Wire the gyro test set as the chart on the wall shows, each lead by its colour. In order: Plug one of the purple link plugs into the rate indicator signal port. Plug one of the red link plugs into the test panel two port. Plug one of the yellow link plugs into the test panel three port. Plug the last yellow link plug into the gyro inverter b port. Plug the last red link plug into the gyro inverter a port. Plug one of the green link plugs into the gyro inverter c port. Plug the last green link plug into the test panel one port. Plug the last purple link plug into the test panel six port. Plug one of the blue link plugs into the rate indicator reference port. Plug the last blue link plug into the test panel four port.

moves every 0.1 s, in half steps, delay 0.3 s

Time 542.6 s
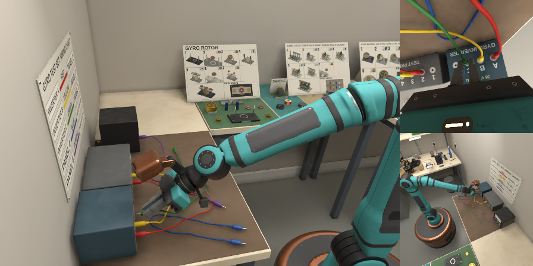C531 R467652394423561481523499403012

R480498494
R477498495
R475498494
hold
R483498497
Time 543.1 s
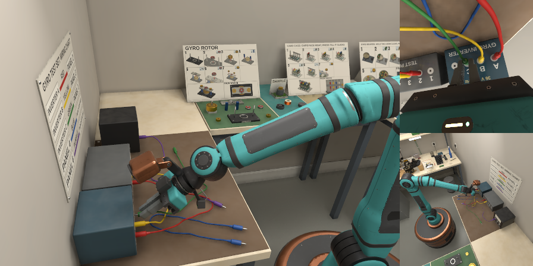C531 R464652393424562481524499403012

hold
hold
R497498501
R503498502
hold
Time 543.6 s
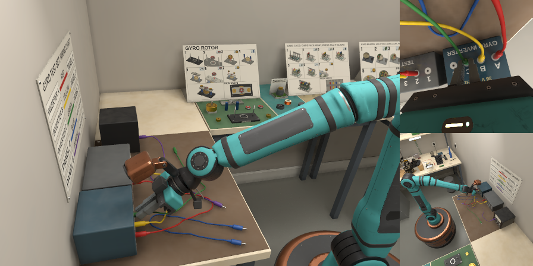C531 R463652393424562481524499403012

hold
hold
R503498502500500500511
hold
hold
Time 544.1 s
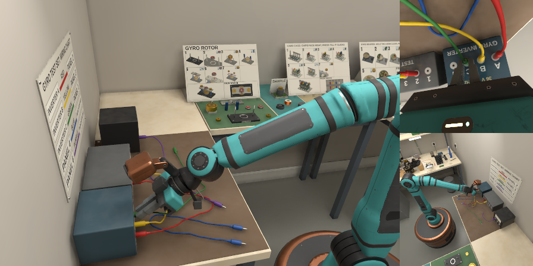C531 R463652393423561481524499403012

R503496499
R504494500
R513482501
R524468508
R539446524501506498500
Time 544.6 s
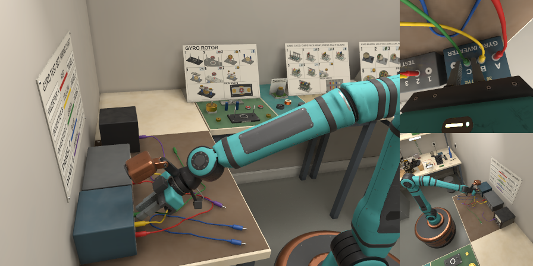C531 R463652393423561481524499403023

R548434547501514498500
R544438577500524496500
R533456601500534496500
R520474619499542494500
R515484627499546494500
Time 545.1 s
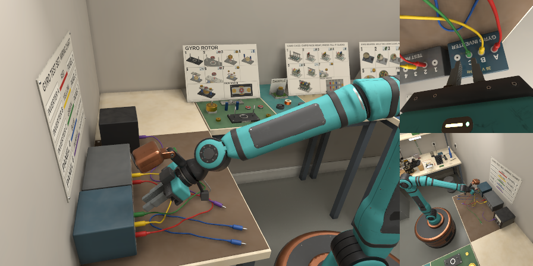C531 R470643400423562486517499401023

R513490633501548494500
R513492641501550494503
R513496649503552495500
R515500656503556495500
R516504659503558495500
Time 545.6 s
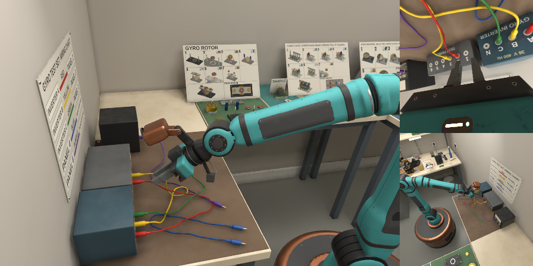C531 R473640424425566508488498401026

R517506657505560496500
R517510650504564498500
R518512644504568500500
R521514640503574502500
R523516640505580503500
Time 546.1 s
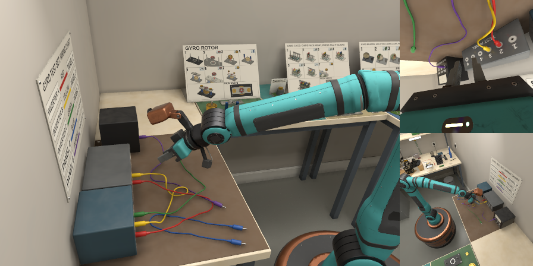C531 R475641450434568532456500410026

R524522635505584503500
R525528629507584504500
R523538614507576504500
R522546594505564503500
R517546563504546500500
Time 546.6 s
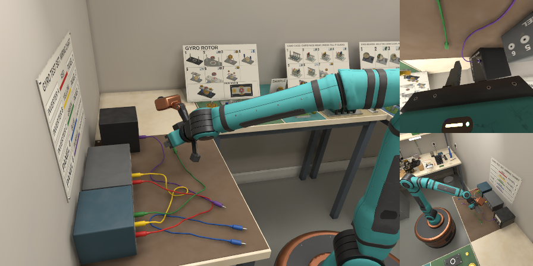C531 R480646478460566564416500447026

R512540538504528500500
R508528517503514499500
hold
hold
R501502498500502500500
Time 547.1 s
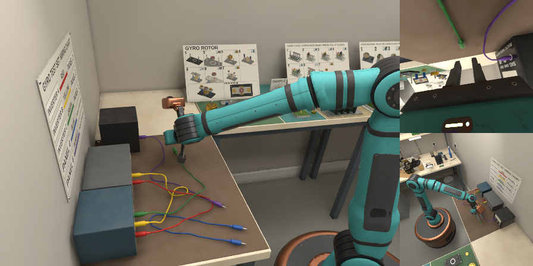C531 R482653489476564573405500469026

R501500498
hold
R502500501
R501520503503502499500
R499540506506502501500
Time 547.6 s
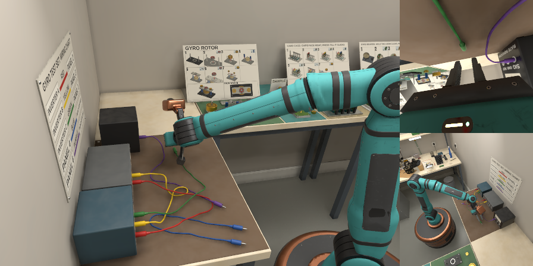C531 R482654489477564573405500470026

R500552504
R501546503503502502500
R502532501
R503520499
R501510498
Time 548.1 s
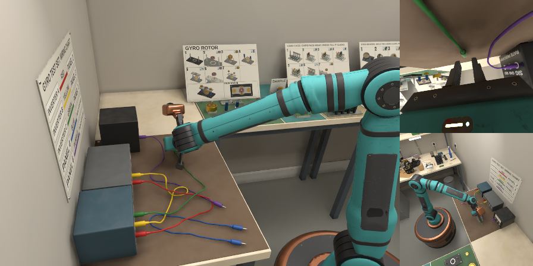C531 R482661490477562575404500471026

hold
hold
hold
R501496498500500500474
hold
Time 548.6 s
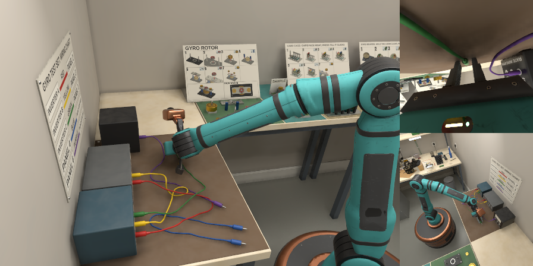C531 R482664490477562575404500471026

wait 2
R503492499
R503480499
R503462499
R501444498
R501442498
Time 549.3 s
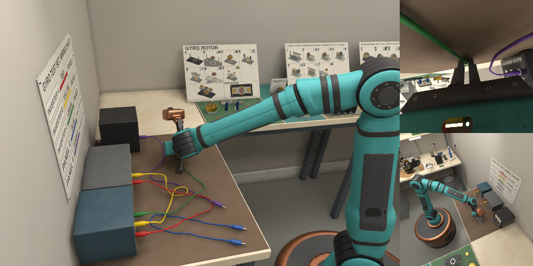C531 R482664490478562575404500471011

R501458498
R503476499
hold
hold
hold
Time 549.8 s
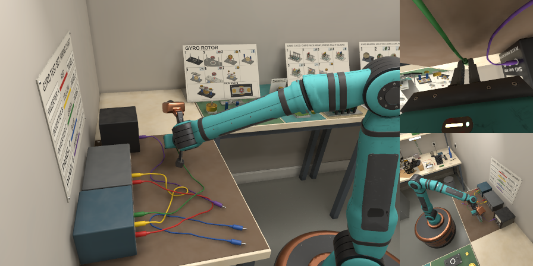C531 R482656490478562575404500471011

hold
R499480494500496500500
R494460487500490500500
R482428468498474499500
R470402446497456498500
R458386424498440496500
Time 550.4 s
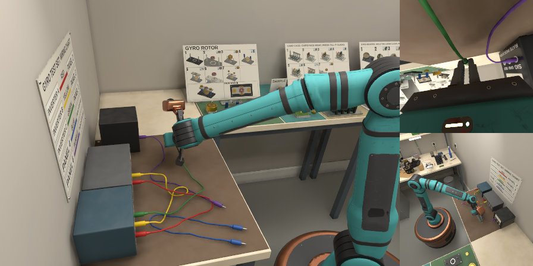C531 R482654490477562575404500471011

R450380407497428498500
R447386401497424498500
R449394397497424498500
R452402399497428501500
R456410397499430502500
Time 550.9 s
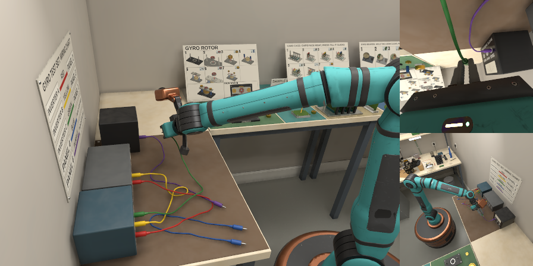C531 R474635476454565561421502439011

R460418395500434504500
R462426391499436506500
R470448389497438508500
R477468389497440508500
R491500393497442508500
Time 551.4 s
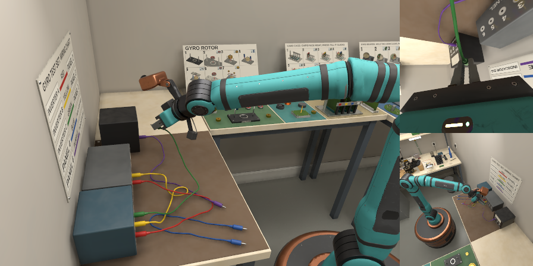C531 R466620459434565538452502413011

R503528398497446505500
R515558405498448503500
R525582412498452503500
R531600416501454503500
R534612422501456503500
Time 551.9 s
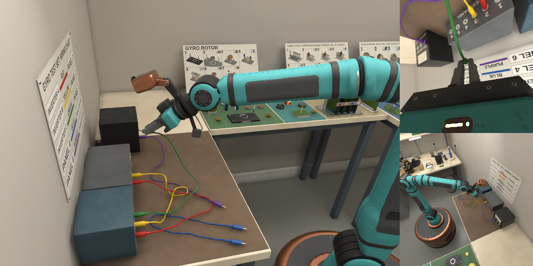C531 R463617440423563510487500401011

R527618427501462503500
R514618436499466502500
R493606451
R475588468
R471564482500494500500
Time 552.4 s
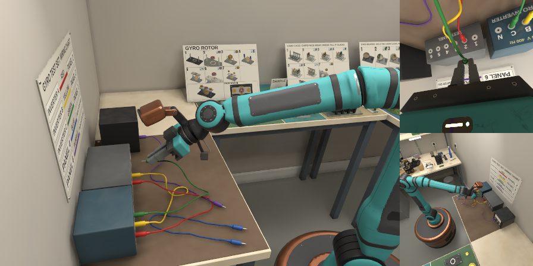C531 R468636425422561488515500401011

R476542490
R487524494
hold
hold
hold
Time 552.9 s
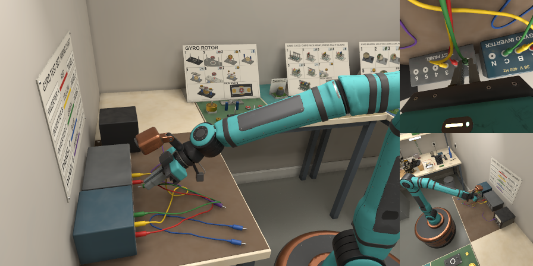C531 R464651419423561482523500403011

hold
R494498499499500497500
R489498498
R488498497
R488498497
R488496497
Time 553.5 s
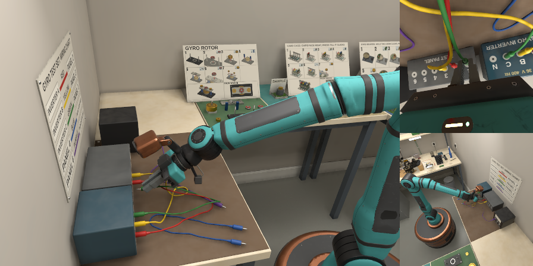C531 R463652419423562482523500403011

R486496496
R482498496
R480498494
R477498495
R475498494
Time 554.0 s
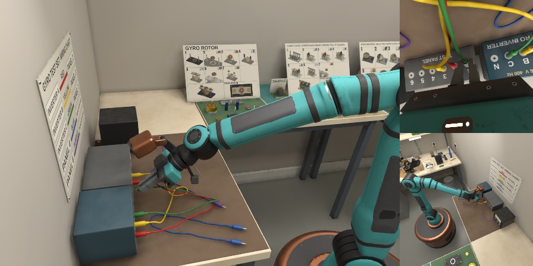C531 R460652418424562482523500403011

hold
hold
hold
hold
R497498498
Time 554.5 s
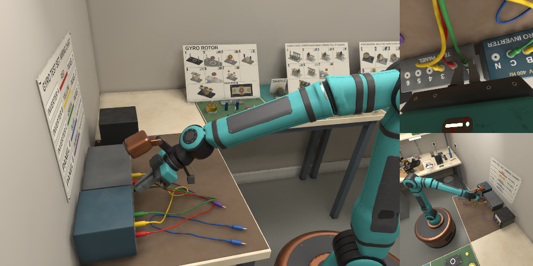C531 R457652418424563482523500403011

R502498501
R503498499
hold
hold
R503498499500500500512
hold
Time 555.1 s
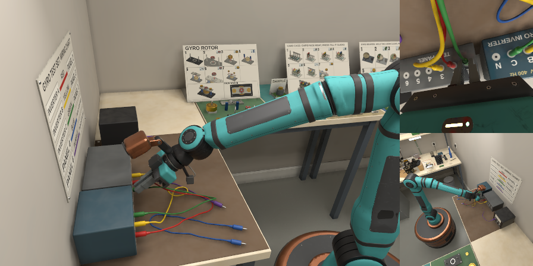C531 R457652418424562482523500403011

hold
hold
R503494499
R511484502
R524468503500498500500
R549450505501486498500
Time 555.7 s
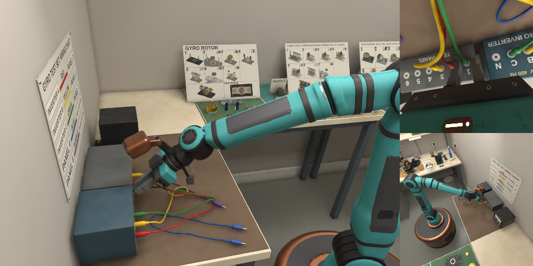C531 R458652418424562482523499403023

R571440504503472495500
R581452499505450492500
R581474492507434485500
R580494486510420485500
R576506484511414483500
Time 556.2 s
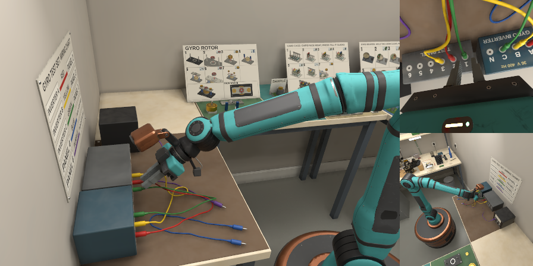C531 R466645418428564474534500406023

R579512483511412486500
R581512487510412488500
R584512487508410491500
R586510490507410493500
R588510491506408494500
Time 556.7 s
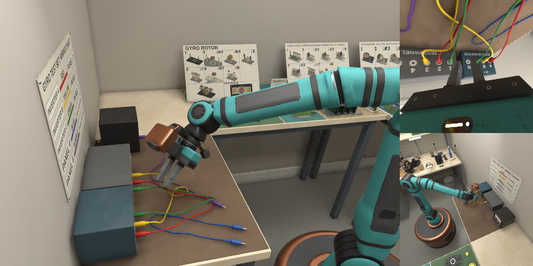C531 R480645416455572448577502436023

R588508491505408496503
R586506495504408498500
R582504497504408498500
R578502499504408498500
R572500502506408499500
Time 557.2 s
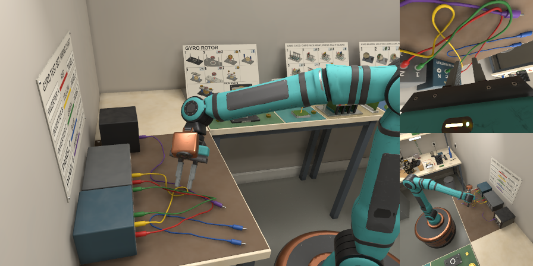C531 R498647414495576436600502494026

R568500505506410499500
R564502507507410500500
R561504508507410500500
R557508507508412503500
R550518507506422501500
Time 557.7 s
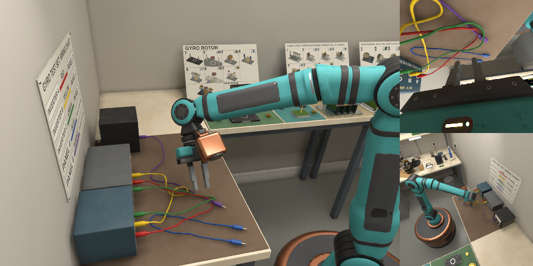C531 R510648415527579444589501545026

R541526507506434501500
R530532505504452500500
R520532503502470501500
R511524502502484501500
hold
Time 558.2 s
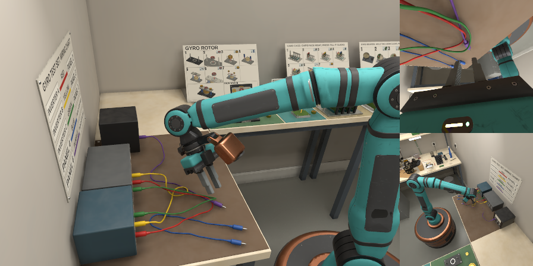C531 R518651417548581466558500582026

hold
hold
hold
hold
hold
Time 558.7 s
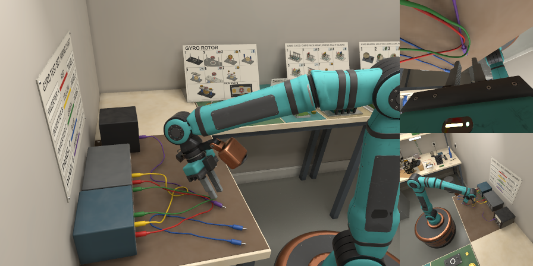C531 R520655417550581470552500586026

R517502492502500501494
R529510483501500503500
R533524481
R527538484501500503500
R511544493
R498540503
R487530509
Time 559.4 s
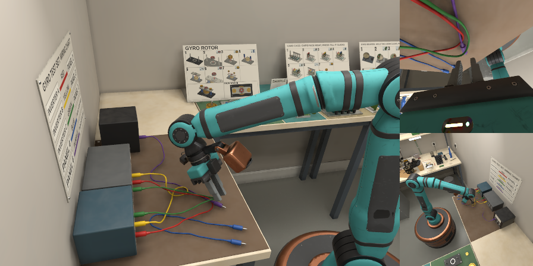C531 R523658415549582470552500586020

R484520511
R487510509
R491504506
hold
hold
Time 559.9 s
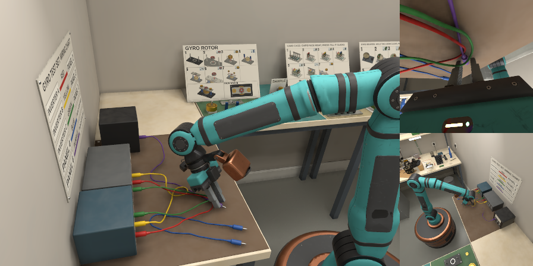C531 R522664416549582471552500586020

hold
R501498498500500500480
hold
hold
hold
R502492501
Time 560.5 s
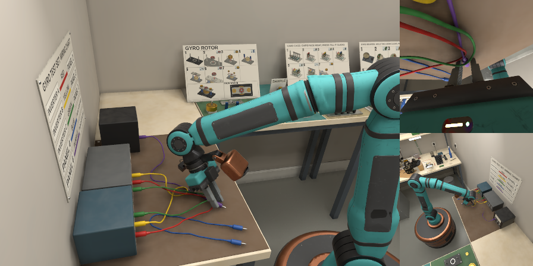C531 R521664416549582471552500586012

R503482502
R507464507
R510446514
R513442517
hold
hold
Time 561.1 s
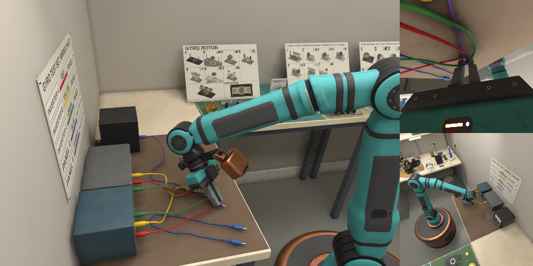C531 R521661417549582471552500586011

R503490502
hold
hold
hold
hold
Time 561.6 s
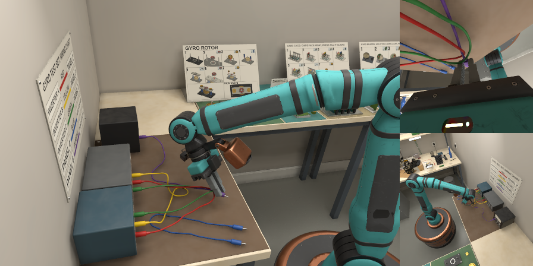C531 R522655419549582471552500586011

hold
R499482502500504500500
R496464507500512500500
R484442518500532500500
R474428531500550500500
R462426542500568500500
R458430549499576502500
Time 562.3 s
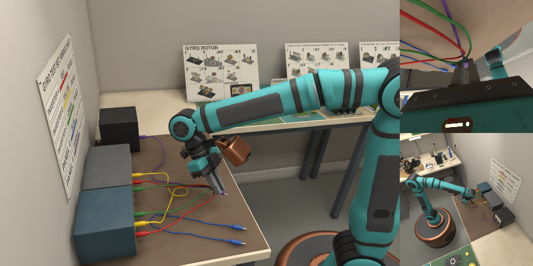C531 R521650420546582467559500581011

R451438552501580503500
R448446553501582503500
R441456553502584501500
R437466552500584500500
R432474552500584500500
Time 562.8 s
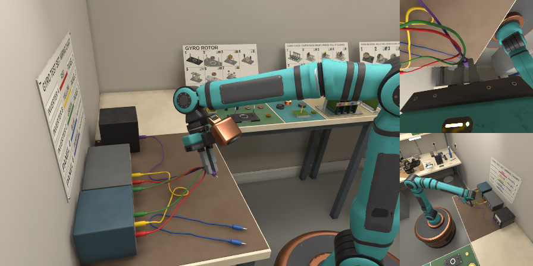C531 R512638429525582449590500543011

R428484551499584502500
R423492551501584503500
R419498551501584503500
R417504550501584503500
R414508550501584503500
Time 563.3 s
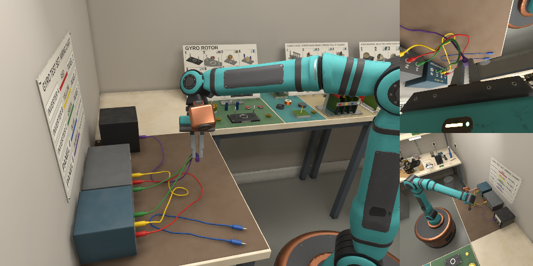C531 R500635438498582443600499495011

R415512553501584503500
R413514552502584501500
R413516552502584501500
R413516552501584503500
R412520551502584504500
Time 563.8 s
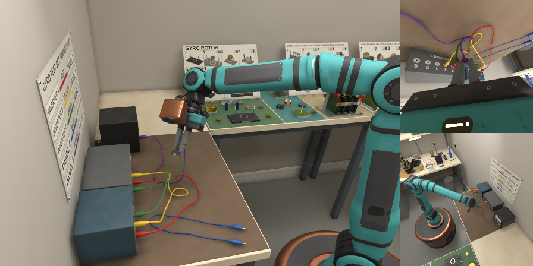C531 R483637449467582454580498440011

R412524551502584504500
R410534545502578504500
R412544539502568504500
R421554521502546504500
R435556506
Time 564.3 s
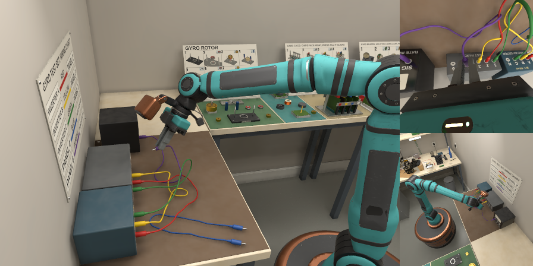C531 R467641458449582475542499409011

R453550496
R469538493502504501500
hold
R493510496
hold
